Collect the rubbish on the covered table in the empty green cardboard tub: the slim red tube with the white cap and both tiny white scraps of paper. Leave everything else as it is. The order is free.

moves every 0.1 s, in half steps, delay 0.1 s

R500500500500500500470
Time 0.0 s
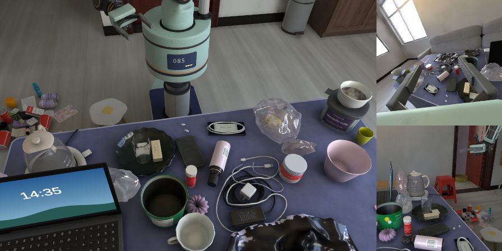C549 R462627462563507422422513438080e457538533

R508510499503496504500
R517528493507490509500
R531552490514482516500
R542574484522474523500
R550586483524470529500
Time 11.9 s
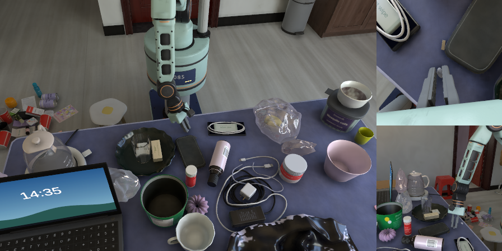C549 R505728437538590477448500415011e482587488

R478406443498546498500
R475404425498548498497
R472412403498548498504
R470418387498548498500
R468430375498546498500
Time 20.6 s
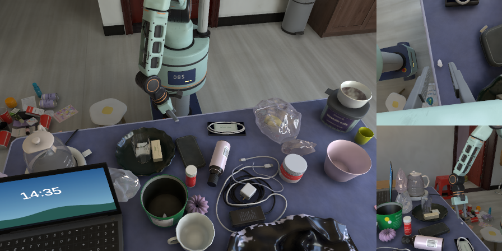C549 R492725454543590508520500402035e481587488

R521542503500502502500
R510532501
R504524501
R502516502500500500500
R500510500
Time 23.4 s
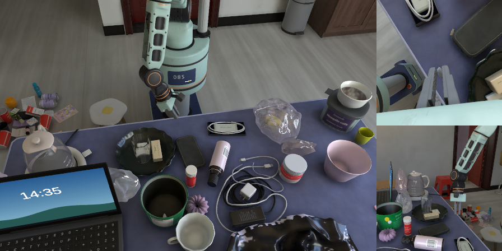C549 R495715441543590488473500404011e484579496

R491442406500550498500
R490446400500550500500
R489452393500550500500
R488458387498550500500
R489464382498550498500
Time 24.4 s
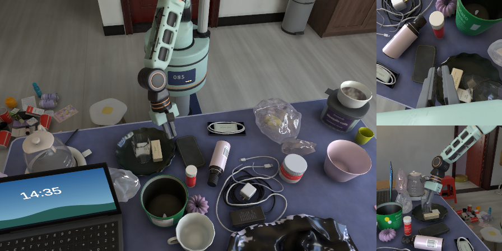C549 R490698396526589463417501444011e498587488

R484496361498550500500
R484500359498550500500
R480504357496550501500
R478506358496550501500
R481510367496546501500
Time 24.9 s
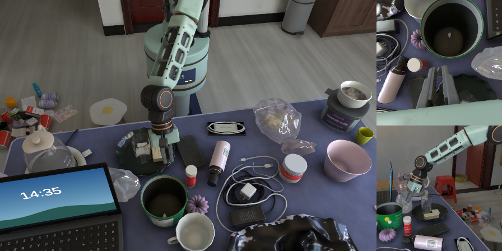C549 R487697367511589455403501476011e507607475

R485510385498540500500
R491510412498530500500
R493508438498522500500
R497504464
R500500484498506500500
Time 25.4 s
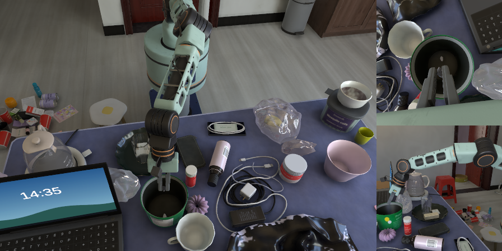C549 R485699348501588453400500499011e505627466

hold
hold
R498500500
hold
hold
hold
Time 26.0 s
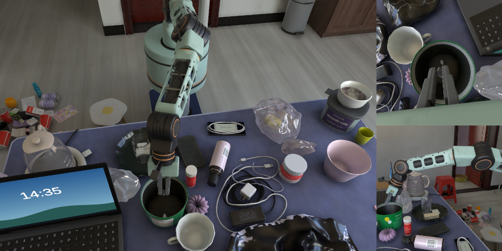C549 R485699346499588453400500502011e504630465

hold
R498500500
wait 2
R499520496
R499544490
R500576484
R499592480
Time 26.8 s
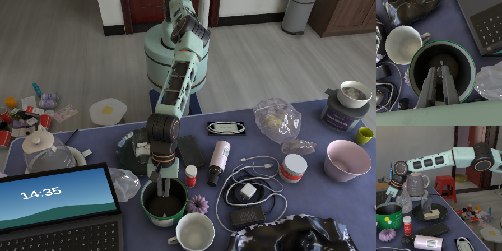C549 R485703345499588453400500502011e502635464

R501592480
R499586482
R498566486
R499548490498500500513
R499528494
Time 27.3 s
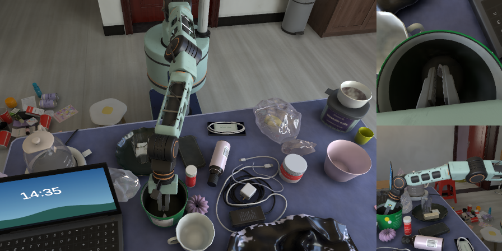C549 R484720341499588453400500502011e496652462

R504512497
R504502497500500500500
hold
hold
hold
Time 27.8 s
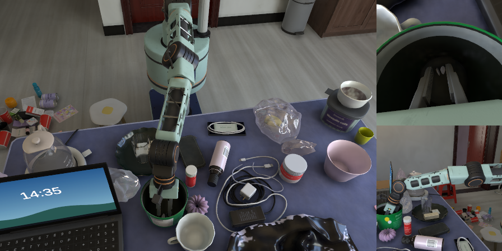C549 R485723340499588452400500502024e495654462

R496498503
hold
hold
hold
R500500500
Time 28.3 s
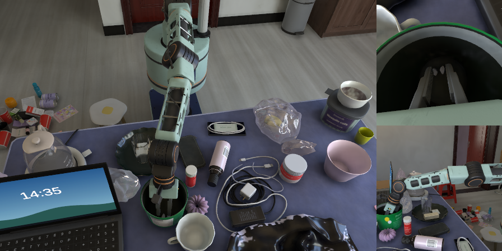C549 R484723340499588452400500502024e495654462

hold
hold
hold
R499472506
R500446512
R503414520
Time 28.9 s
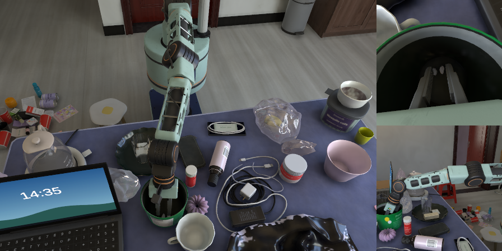C549 R484720341499588452400500502024e497650462

R506400527
R514396540500498500500e559378528
R527396559498494500536e573362544
R544418583498492500500e583356557
R561442600496490501500e581356569
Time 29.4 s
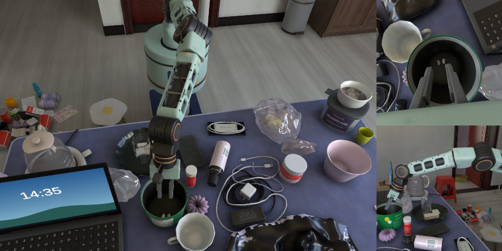C549 R488700350500587451400500500024e509624468

R571474611498490500500
R575498614498490500500
R568510605500492500500
R558518593500494500500
R544518570500496500500
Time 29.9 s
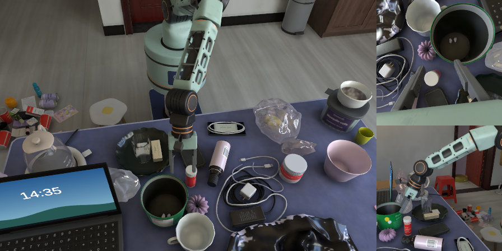C549 R502698371503586450400500493060e520602482

R534514552500496500500
R521508531
hold
hold
R500500500
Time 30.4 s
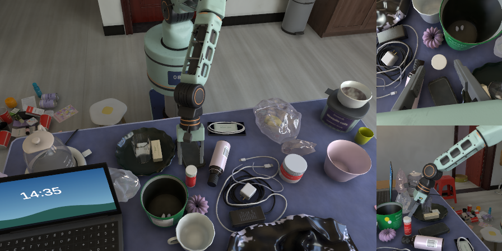C549 R506700378504586450400500492060e522597486

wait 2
R501518492500500500496
R502536484
R503556477
R503562477
R503554481
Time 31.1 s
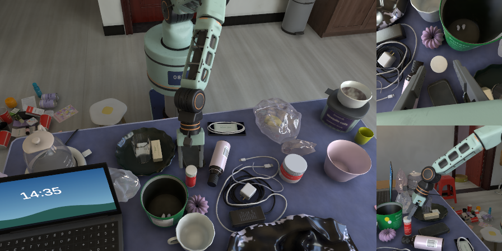C549 R506706375504586450400500492056e521603482

R502542486
R499526492
hold
hold
R500498500500500500478
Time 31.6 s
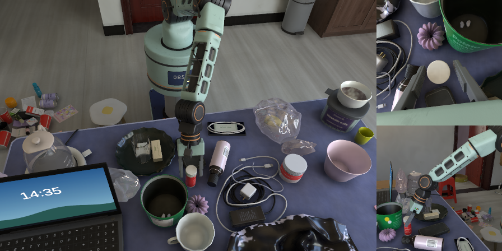C549 R507714373504586450400500492056e521607479

hold
R500498500
R502500500
R502498500
hold
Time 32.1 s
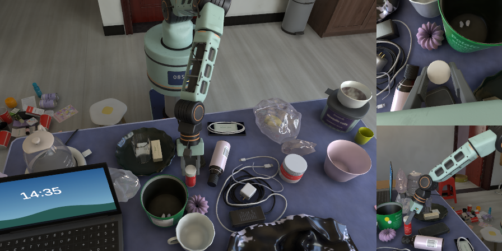C549 R506713373504586450400500492037e521607479

R502498500498500500495
hold
R498500502
hold
hold
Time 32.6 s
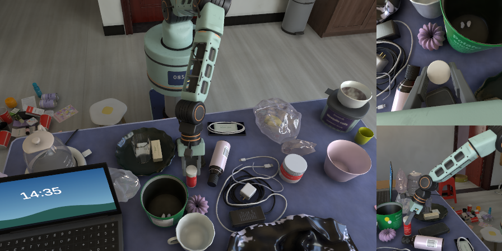C549 R507713373504586449400500491037e521607479

R498498500
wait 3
R502498500
hold
hold
R500498500
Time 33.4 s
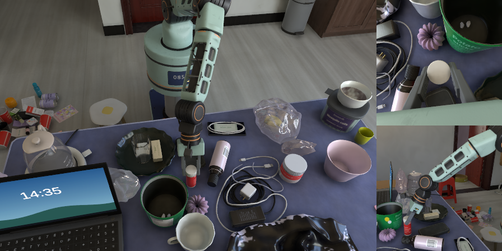C549 R507713373504586449400500492037e521607479

hold
hold
R500474500
R500446502
R498410500500502500500
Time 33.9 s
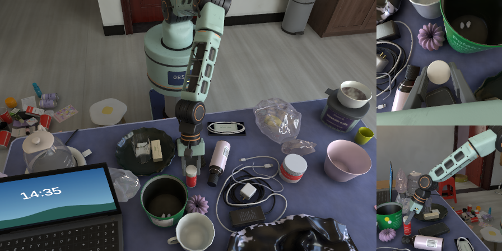C549 R507712373504586449400500491037e521607479

R495390497
R486376490502506500500
R477374479500506500500
R460388461500508500500
R445406443500508500500
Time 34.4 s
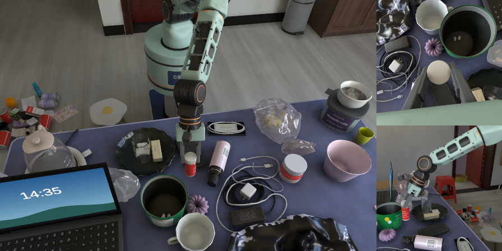C549 R504687370503586449400500495037e523599485

R431436427500510500500
R426464418500508500500
R426488418500508500500
R435502427
R449506443498504500500
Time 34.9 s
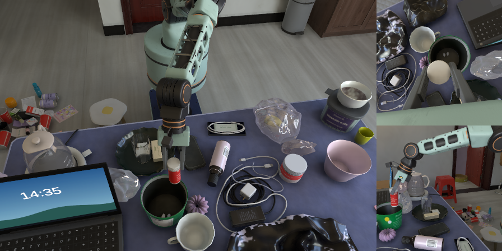C549 R490679354500587450400500500037e513610475

R462508459
R478504477
hold
hold
hold
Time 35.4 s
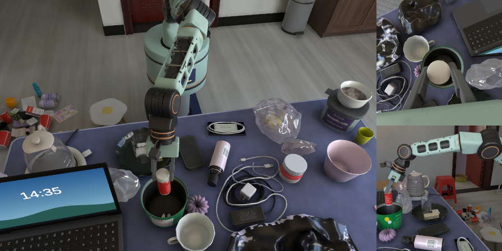C549 R485680349499586449400500501037e507616471

hold
R500526500
R500554500
R500588500
R502608498
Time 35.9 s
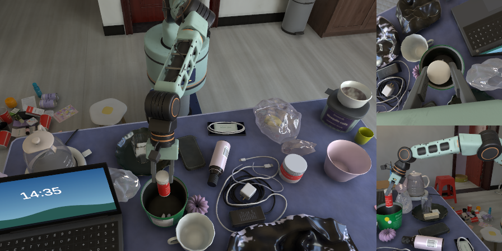C549 R484685349499586449400500502037e507618470

R504612499
R502608500
R504588499
R502568500500502500500
R500548500
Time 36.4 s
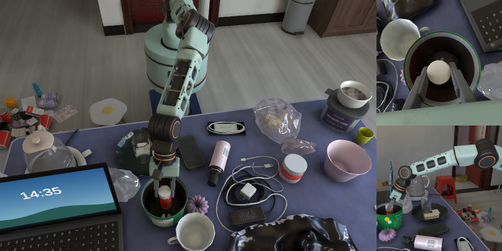C549 R485706348499586449400500501037e507627467

R498534500
R496522503
hold
hold
R498498500
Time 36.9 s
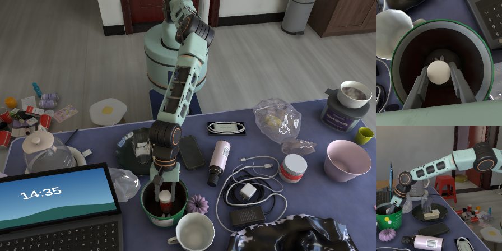C549 R485712348499586449400500502037e507630466

hold
hold
R500498500500500500514
hold
hold
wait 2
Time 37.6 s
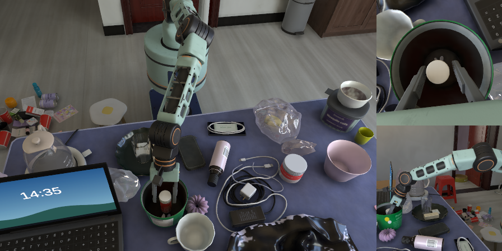C549 R485712348499586449400500502051e507631466

hold
R500484502
R501458504
R497422510500500500528
R499392520
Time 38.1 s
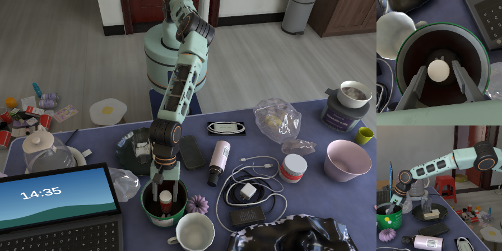C549 R485709349499586449400500502051e508629467

R498378531e521416533
R502374540
R502388544
R504412542
R503442532
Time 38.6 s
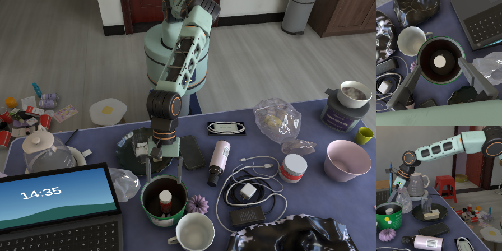C549 R485684356499586449400500502079e512610475

R503470518
hold
hold
hold
hold
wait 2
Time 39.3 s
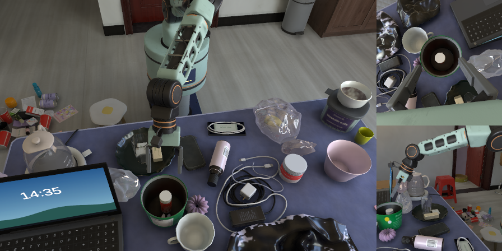C549 R485680358499586449400500502079e513606477

hold
hold
R500498502
hold
R500500500
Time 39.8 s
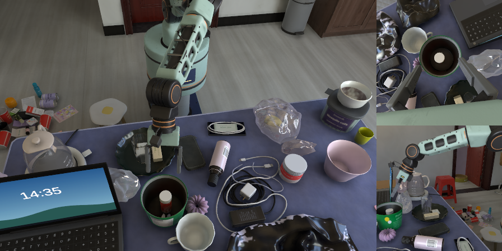C549 R485680358499586449400500502079e512606477

R502498500
hold
R502500500
hold
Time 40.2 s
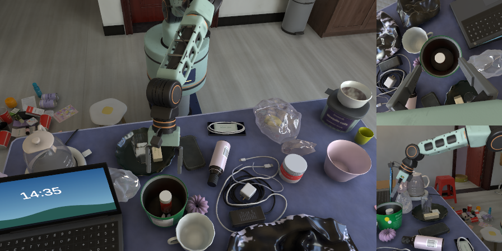C549 R485680358499586449400500502079e513606477

R500500502
R498498502
hold
R498498500
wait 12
R500500500
R498498500
done
